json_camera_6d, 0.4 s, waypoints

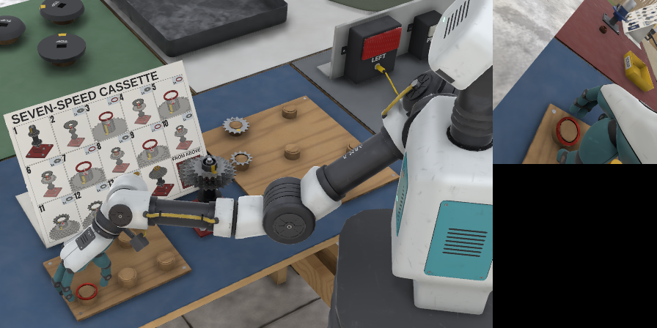R -320 247 1642, -5 76 64, -88 27 -39, 56, tips 15 11 124, 23 82 125, 6 82 125, -10 40 66, -21 39 60. Base. Camera 1296, 3 -76 -65
{"arm": {"position": [-0.320, 0.247, 1.642], "rotation": [0.473, 0.584, -0.660, -0.880, 0.273, -0.389], "gripper": 0.056, "thumb": [0.015, 0.011, 0.124], "index": [0.023, 0.082, 0.125], "middle": [0.006, 0.082, 0.125], "ring": [-0.010, 0.040, 0.066], "little": [-0.021, 0.039, 0.060]}, "base": [0.000, 0.000, 0.000]}

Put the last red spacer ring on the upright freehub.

{"arm": {"position": [-0.320, 0.252, 1.646], "rotation": [0.473, 0.585, -0.659, -0.880, 0.273, -0.389], "gripper": 0.056, "thumb": [0.015, 0.011, 0.124], "index": [0.023, 0.082, 0.125], "middle": [0.006, 0.082, 0.125], "ring": [-0.010, 0.040, 0.066], "little": [-0.021, 0.039, 0.059]}, "base": [0.000, 0.000, 0.000]}
